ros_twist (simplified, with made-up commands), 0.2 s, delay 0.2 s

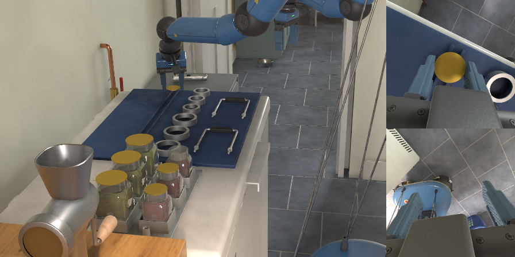R 507 -352 85, 0 0 -100, 0 -100 0, 94. L 655 132 40, 22 -26 -94, -76 -65 0, 47. Base. Camera -558 1522 677, 58 -71 -40, -79 -62 -5

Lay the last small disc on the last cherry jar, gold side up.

right_twist: {linear: {x: 0.000, y: 0.000, z: 0.000}, angular: {x: 0.00, y: 0.00, z: 0.00}}
right_gripper: {position: 0.094}
left_twist: {linear: {x: -0.162, y: 0.187, z: 0.052}, angular: {x: -0.05, y: 0.04, z: 0.37}}
left_gripper: {position: 0.042}
cmd_vel: {linear: {x: 0.000, y: 0.000}, angular: {z: 0.00}}
